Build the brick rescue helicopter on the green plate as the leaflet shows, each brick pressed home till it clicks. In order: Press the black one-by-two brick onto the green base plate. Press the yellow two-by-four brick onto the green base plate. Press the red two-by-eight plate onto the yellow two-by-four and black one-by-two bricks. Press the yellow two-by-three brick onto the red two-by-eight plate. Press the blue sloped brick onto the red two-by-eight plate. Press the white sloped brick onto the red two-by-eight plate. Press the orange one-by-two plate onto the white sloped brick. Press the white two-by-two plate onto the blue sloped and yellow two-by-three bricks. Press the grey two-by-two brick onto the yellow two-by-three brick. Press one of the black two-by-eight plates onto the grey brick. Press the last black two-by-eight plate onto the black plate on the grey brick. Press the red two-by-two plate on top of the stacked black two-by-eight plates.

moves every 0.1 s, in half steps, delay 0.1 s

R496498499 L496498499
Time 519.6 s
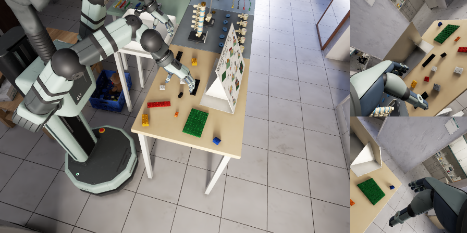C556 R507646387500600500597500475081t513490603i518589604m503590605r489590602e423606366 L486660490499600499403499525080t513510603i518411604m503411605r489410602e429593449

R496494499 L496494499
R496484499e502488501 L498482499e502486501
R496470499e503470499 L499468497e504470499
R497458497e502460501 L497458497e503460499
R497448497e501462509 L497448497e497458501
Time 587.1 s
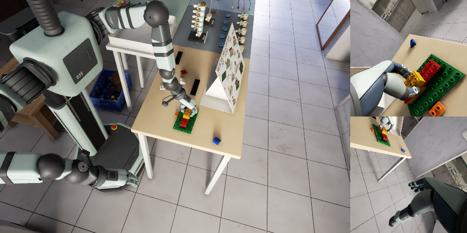C556 R456690307501600500598499518081t513490603i518589604m503590605r489590602e369619291 L521717404501600500405501531025t512481604i520444605m505443604r492464547e485603432

L499530504
hold
hold
hold
L496520505
L496512505
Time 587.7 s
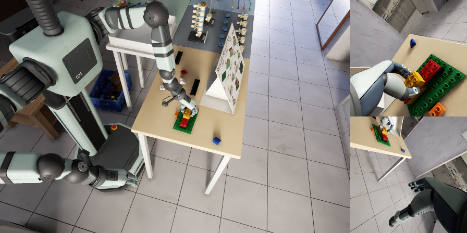C556 R456690307501600500598499518081t513490603i518589604m503590605r489590602e369619291 L521717404501600500405501531025t512482604i519444605m505444604r492464547e485604432

L496508505
L496502505
L496500505
hold
hold
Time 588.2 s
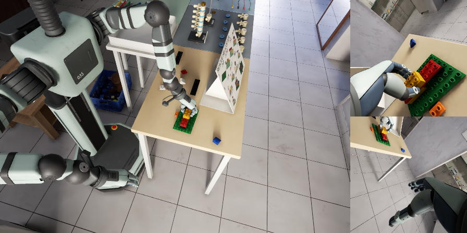C556 R457690307500600500598500518081t513490603i518589604m503590605r489590602e368620291 L521717404500600500405500531025t513482604i520444605m505444604r492464547e484602432

L499502502
L504500501
L511500500
L518500496
L524500493
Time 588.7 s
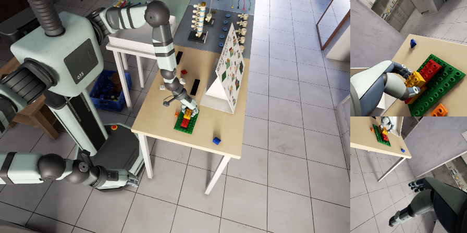C556 R457690307500600500598500518081t513490603i518589604m503590605r489590602e368620291 L523717403500600500405500531025t513482604i520444605m505444604r492464547e485603432

L529500491t504462484m500517493
L531500490
L529500491
L524500493
L519500494
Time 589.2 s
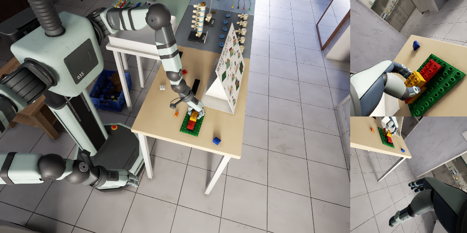C556 R457690307500600500598500518081t513490603i518589604m503590605r489590602e368620291 L531717400500600501405500531025t513482604i520444605m506444604r492464547e485605432

L512500496
L507500498
hold
hold
hold
hold
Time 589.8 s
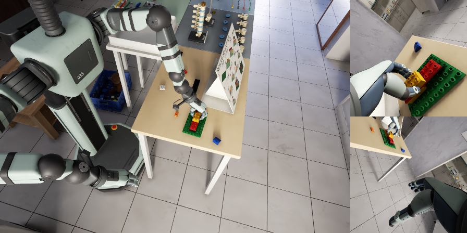C556 R457690307500600500598500518081t513490603i518589604m503590605r489590602e368620291 L533717399500600500405500531025t513481604i520444605m506444605r492464547e486606432

hold
L499502504
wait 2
Lt501480494i499510497m499509496
Lt500501500i500501500m500501500
L497502503i500499500m500499500
hold
Lt500499500i500499500m500499500
Lt500500499i500499500m500499500
Lt500504500i500495500m500495500
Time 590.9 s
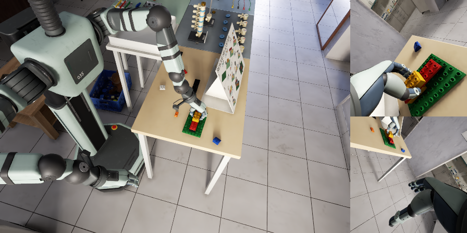C556 R457690307500600500598500518081t513490603i518589604m503590605r489590602e368620291 L533717399500600501405500531030t513484604i520441605m506441605r492464547e486606432

Lt500506500i500491500m500491500r500501504
Lt500504500i500493499m499492500
Lt500501500i500497500m499497500r500500505
Lt500499500r500501505
Lt500498500
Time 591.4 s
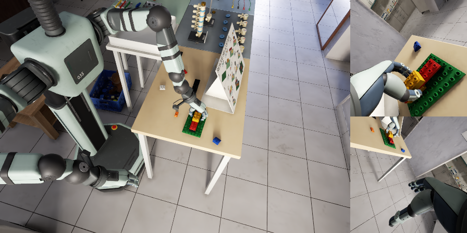C556 R457690307500600500598500518081t513490603i518589604m503590605r489590602e368620291 L532717399500600501405500531041t513488604i520434605m505434605r492465552e486607432

Lr500501503
hold
L499494502
L499486504
L499472504
L499454504
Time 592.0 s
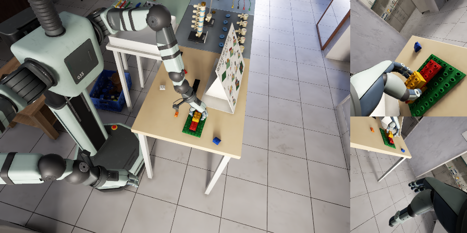C556 R457690307500600500598500518081t513490603i518589604m503590605r489590602e368620291 L532715399500600501405500531040t513487604i520435605m505434605r492466555e485604433

L499442502
L499438502
L499446504
L499462504
L499480504
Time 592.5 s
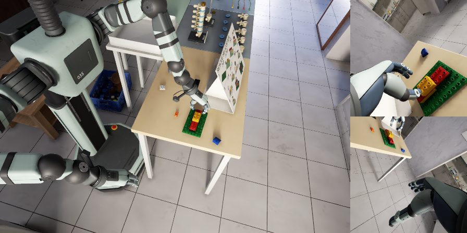C556 R457690307500600500598500518081t513490603i518589604m503590605r489590602e368620291 L533701399500600501405500531040t513487604i520435605m505434605r492466555e481593436

L499492502
hold
hold
hold
B500500499
B500500490
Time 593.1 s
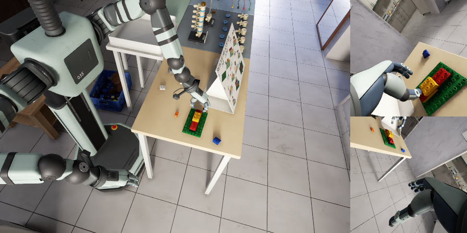C556 R457690307500600500598500518081t513490603i518589604m503590605r489590602e368620291 L532699399500600501405500531040t513487604i520435605m505434605r492466555e481592436

B499500473
B499501456
B499501444
B499501439
B498501441
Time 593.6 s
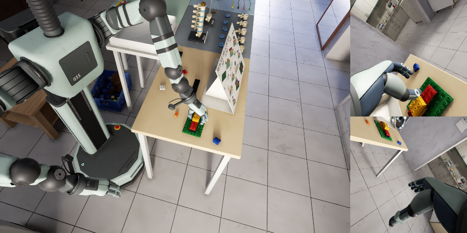C556 R436690296500600500600500501081t513490603i518589604m503590605r489590602e346620296 L527699375500600501412500547040t513487604i520435605m505434605r492466555e482592420

B498501449
L501498504498500499500 B499500463
B500500481
hold
hold
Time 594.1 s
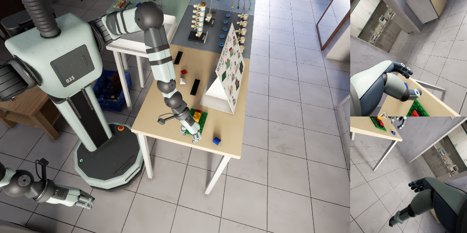C556 R421690292501600500599499490081t513490603i518589604m503590605r489590602e332620301 L520699359501600500418500557040t513487604i520435605m505434605r492466555e481592409

hold
hold
hold
hold
hold
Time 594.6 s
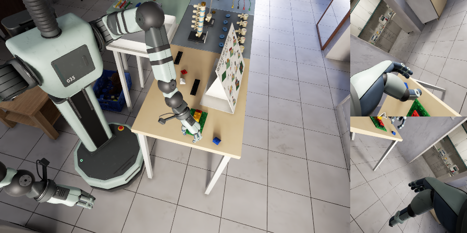C556 R422690292500600500600500490081t513490603i518589604m503590605r489590602e332620301 L520699359501600500418500557040t513487604i520435605m505434605r492466555e481592409

hold
L516508508t499503500i500497500m500497500
L536518513500502500500
L559530519500506500500
L578540526499508502500
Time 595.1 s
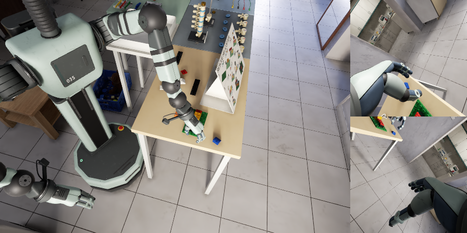C556 R422690292500600500599500490081t513490603i518589604m503590605r489590602e332620301 L528703361501600500419500558044t513489604i520432605m505432605r492466555e485597411

L587544529499506502500
L587544529500506500500
L582540527500506500500
L572536524498506499500
L553526517498504499500
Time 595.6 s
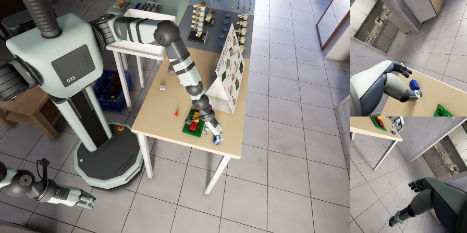C556 R422690292500600500599500490081t513490603i518589604m503590605r489590602e332620301 L551715368500600500422500563045t512490604i520432605m505432605r492466555e495614416

L534516512
L515506505500502500500
hold
hold
hold
hold
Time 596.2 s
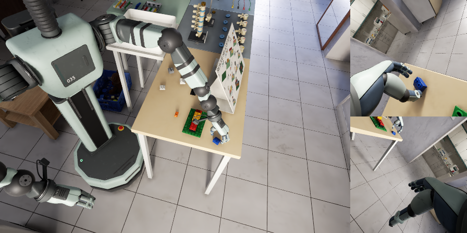C556 R422690292500600500599500490081t513490603i518589604m503590605r489590602e332620301 L555717370500600500423500564045t512490604i520432605m505432605r492466555e497618417

hold
L498496499
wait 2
L499500504
hold
L502504505498498499500
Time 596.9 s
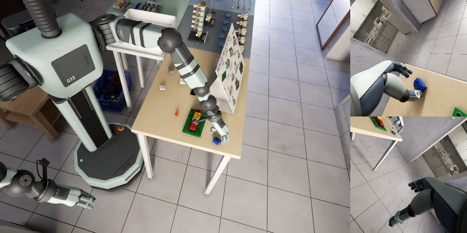C556 R422690292500600500599500490081t513490603i518589604m503590605r489590602e332620301 L555717369500600500423500564045t512490604i520432605m505432605r492466555e496618417

L507510509
L507522509500498500500
L504532506
L499532502t500496500i500504500m500503500
L499522502t500494500i500505500m500505500
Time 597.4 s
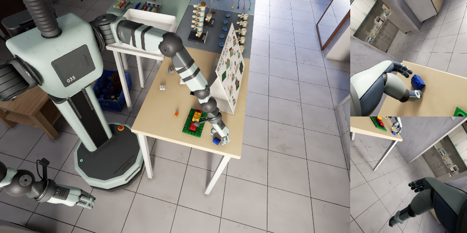C556 R422690292500600500599500490081t513490603i518589604m503590605r489590602e332620301 L557724371500600500422500563044t512489604i520432605m505432605r492466555e497625417

L499510502i500505500
Lt500495500i500506500m500504500
Lt500496500i500506500m500504500
Li500506500m500504500
Lt500497500i500506500m500504500
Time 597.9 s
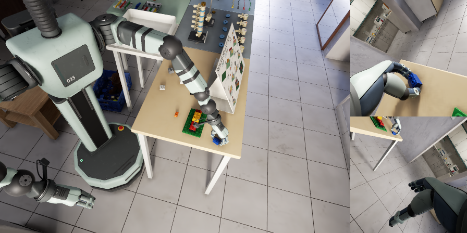C556 R422690292500600500599500490081t513490603i518589604m503590605r489590602e332620301 L557725371500600500422500563030t512483604i520441606m505439605r492466555e497626416

Lt500501500i500501499m500504500
Lm500504500
Lt500499500i499503499m500499500
Lt501490498i499506499m500502499r500500499
L499492504t502482496i499510498m500505498r500500497
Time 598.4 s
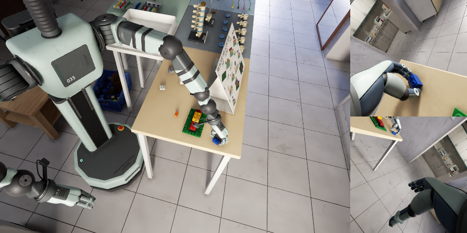C556 R422690292500600500599500490081t513490603i518589604m503590605r489590602e332620301 L557725371500600500422500563029t512484604i520443605m505441605r492466555e497626416

L499480504t502478494i499511497m500509497
L495462509498498499500
L490442518500496500500r500500498
L478434537500490500500t502481495r500500498
L465444562500484500500i498512497r500500498
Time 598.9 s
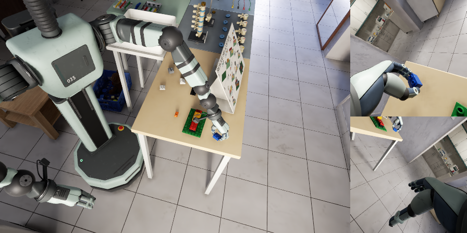C556 R422690292500600500600500490081t513490603i518589604m503590605r489590602e332620301 L555714374500600500420500560026t512481604i520443605m506442605r492466551e497613419

L455458579500480500500
L451470584500476500500i498511497r500500498
L450476588502476501500
L450478586502476501500
L452486583499478502500r500499498
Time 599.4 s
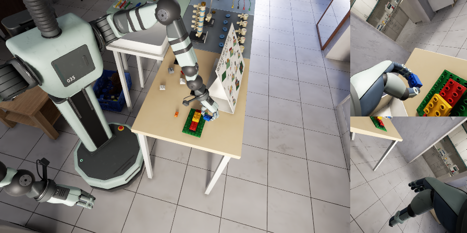C556 R422690292500600500599500490081t513490603i518589604m503590605r489590602e332620301 L542705396501600500409501541026t512482604i520443605m506442605r492466549e493594430

L454502575499480502500
L467518556502484501500
L484526526
L494524511r500499499
hold
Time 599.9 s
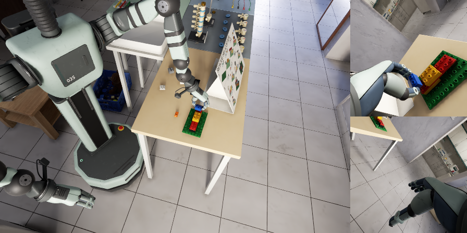C556 R422690292500600500599500490081t513490603i518589604m503590605r489590602e332620301 L535709408500600500405500531026t512482604i520443605m506442605r492465547e494594434

hold
hold
hold
hold
hold
L505502504494494500500
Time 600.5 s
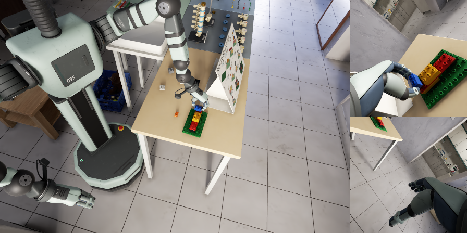C556 R422690292500600500599500490081t513490603i518589604m503590605r489590602e332620301 L534709408500600500405500531026t512482604i520443605m506442605r492464546e494594434

L508504507490490499500
L506508508
L501512504
L497516501
L498518499
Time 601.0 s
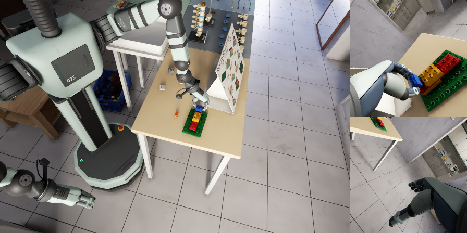C556 R422690292500600500599500490081t513490603i518589604m503590605r489590602e332620301 L536711409501600496404502527026t512482604i520443605m506442605r492464546e496597435

L498516499
L498516499
hold
L499502502
hold
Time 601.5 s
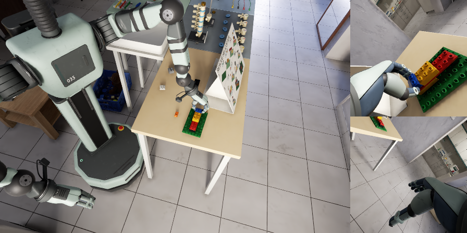C556 R422690292500600500599500490081t513490603i518589604m503590605r489590602e332620301 L536715408501600496404502527026t512482604i520443605m506442605r492464546e497600434

hold
hold
L499502502499498502500
L499504502
L499504502
L499504502498500499500
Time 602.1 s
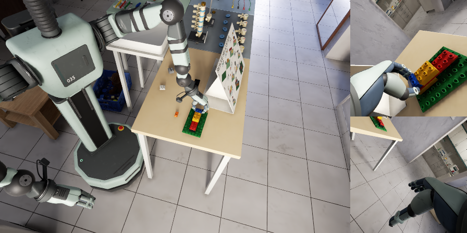C556 R422690292500600500599500490081t513490603i518589604m503590605r489590602e332620301 L536716408500600496404501526026t512482604i520443605m506442605r492464546e497601434

hold
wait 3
L499504502t503477493i499514496m499509497
L499508502t505466486i498519493m499515494r500500501
L499510502t505465486i497520493
L499514502t505464485i497520493m499516494
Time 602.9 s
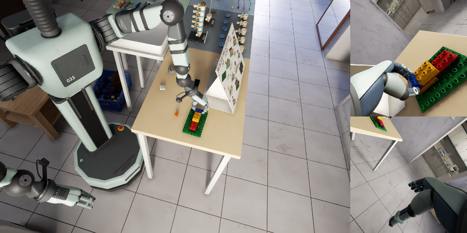C556 R422690292500600500599500490081t513490603i518589604m503590605r489590602e332620301 L536717408500600495404502526025t512481604i521444605m506443604r492464547e498602434

L499516502
L499514502
L499518502
L499520502
Lt505463484m499516493r500500499
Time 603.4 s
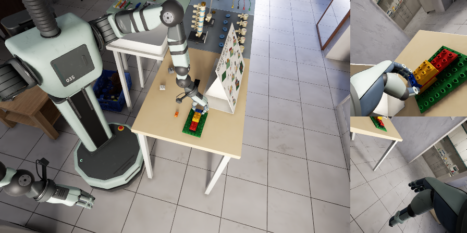C556 R421690292501600500599499490081t513490603i518589604m503590605r489590602e333619301 L536717408501600495403502526025t512482604i521444605m505443604r492464547e498603434

hold
hold
L499510502t502480494i498510497m500508497
L499502504t501500500i500499500m501500500r500500501
L497502503m501499500
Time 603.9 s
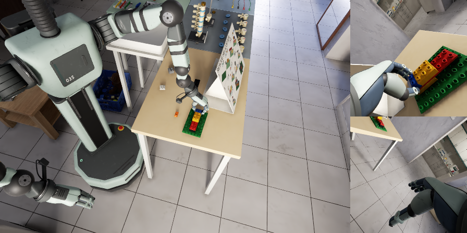C556 R422690292500600500599500490081t513490603i518589604m503590605r489590602e333619301 L536717408500600495403501526026t511483604i521445605m504443604r492464546e498602434

L497502503t501500500m500499500
Li500499500m500499500
L497498503t500500499i500499500m500499500
L497486501t500504500i500495500m500495500
L499470504t500505500i500491500m500491501r500501504
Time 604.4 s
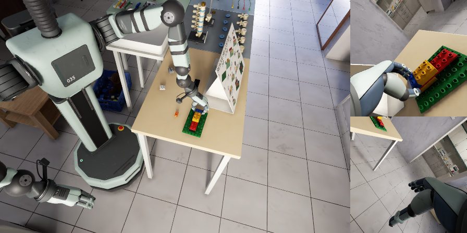C556 R422690292500600500599500490081t513490603i518589604m503590605r489590602e332620301 L536717408500600495404501526030t512485604i521442605m505441604r492464547e498601434

L494450517500508500500i499493500m500493501r500502505
L487440536502518501500t501500501i499497500m500497501r500502506
L477464566502534501500t501501500i499497500m500497500r500501504e492468588
L466496590502550501500m500498500r500500503
L464516602500556500500r500500502
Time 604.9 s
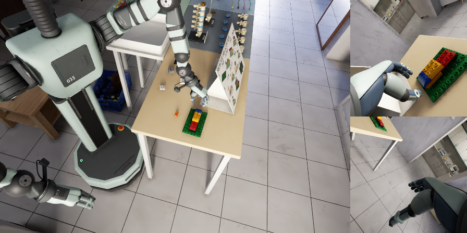C556 R422690291500600500599500490081t513490603i518589604m503590605r489590602e332620301 L532707419499600497410500544042t513488604i520434605m505433605r492466554e495592453

L466520601500558500500t500501500
L465520600501558498500i500499500
L463520599501558498500
L461520599503556499500
L463520599503556499500
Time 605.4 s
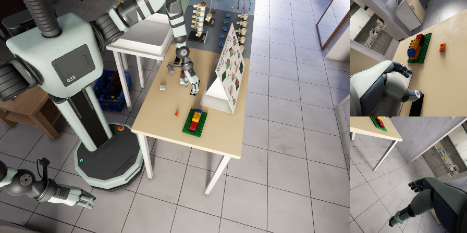C556 R422690292500600500599500490081t513490603i518589604m503590605r489590602e332620301 L522712446499600498445501584045t513490604i520432605m505432605r492466555e495600473

L464520595501554498500
L467518586501548498500
L475512563501536498500
L483508541501524498500
L491504518502512501500
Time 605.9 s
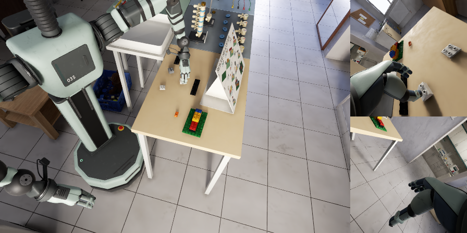C556 R422690292500600500600500490081t513490603i518589604m503590605r489590602e333620301 L514717468500600499485501599045t513490604i520432605m505432605r492466555e494608481

L496500505
hold
hold
hold
L506506502498498499500
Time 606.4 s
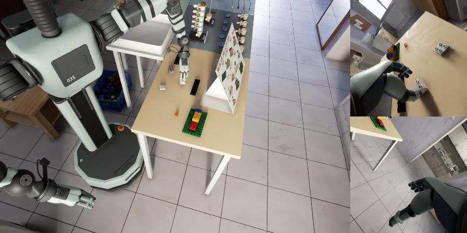C556 R422690292500600500599500490081t513490603i518589604m503590605r489590602e333620301 L514717470500600500489500599045t513490604i520432605m505432605r492466555e495608481

L511514506499496497500
L507526505
L501532503500500500500t500498500i500502500m500502500
L500526500t500495500i500505500m500505500
L498516499t500495500
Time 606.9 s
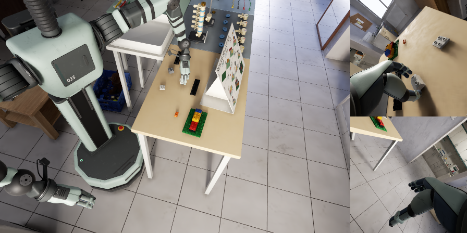C556 R422690292500600500599500490081t513490603i518589604m503590605r489590602e333620301 L516724470500600500487500599042t513488604i520433605m505433605r492466555e495614484

Lt500495500i500505500m500505500
L497500501t500496500i500505500m500505500
Lt500496500i500505500m500505500
Lt500496500i500505500m500505500
Lt500496500i500505500m500505500
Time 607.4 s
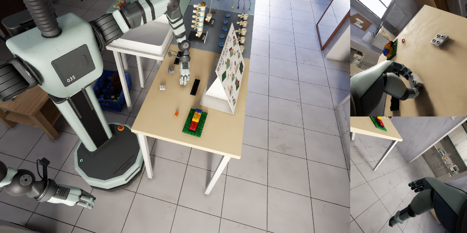C556 R422690292500600500599500490081t513490603i518589604m503590605r489590602e333620301 L515725470500600500487500599029t513483605i520441606m505441606r492466555e495615484

Lt500499500i500501500m500501500
Lt500492498i500503499m500503498r500500499
Lt501484496i499507498m500506497r500500497
L498496499t502479494i499509497m500509496
L498484499t502481495
L498470493500496500500t502481495i499510497m500510497r500500498
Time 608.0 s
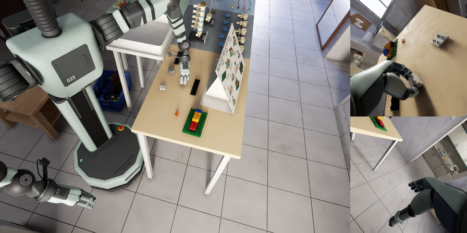C556 R422690292500600500599500490081t513490603i518589604m503590605r489590602e333620301 L515723470500600500487500599026t513481604i520442605m505442605r492466553e495614484

L498464465500486500500r500500498
L496464433500476500500r500500498
L496468409500468500500r500500498
L496474397500464500500e500456460
L495478394500462500500r500500498
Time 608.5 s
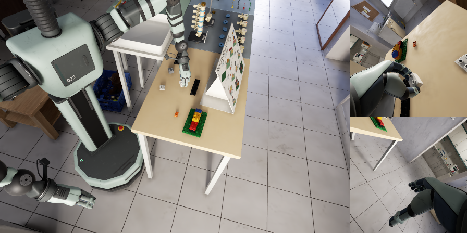C556 R422690292500600500599500490081t513490603i518589604m503590605r489590602e333619301 L515715451500600500464500593026t513481604i520442605m506442605r492466550e495602474

L494478396500460500500
L494478396500460500500
L497478395501462498500t502480495r500499499
L501478396501462498500
L506478398500460500500
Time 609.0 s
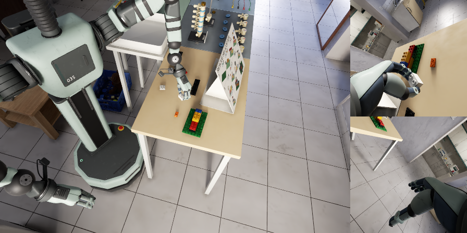C556 R422690292500600500599500490081t513490603i518589604m503590605r489590602e333620301 L515709422500600501433500574026t513481604i520442605m506442605r492465548e495593456

L515478399500458500500
L523478398500458500500r500499499
L535478402498460499500
L545482410498460499500
L546506425498464499500
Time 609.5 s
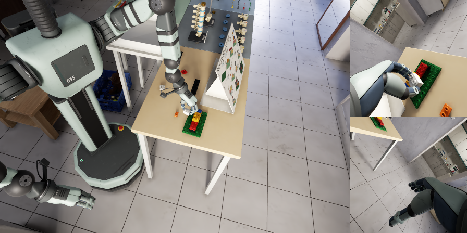C556 R422690291500600500599500490081t513490603i518589604m503590605r489590602e332620301 L522704394500600500410500545026t513481604i520442605m506442605r492464547e487589424

L540532440498470499500
L527542467500482500500
L510536491
L501520503
L499506504
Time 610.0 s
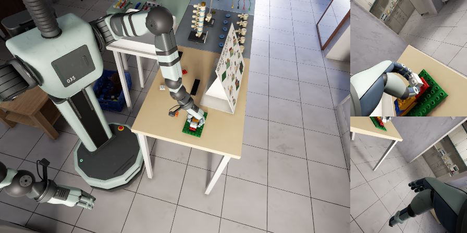C556 R422690292500600500599500490081t513490603i518589604m503590605r489590602e332620301 L528713386500600500405499531026t513481604i520442605m506442605r492464547e488599414

hold
hold
hold
hold
hold
L501498504
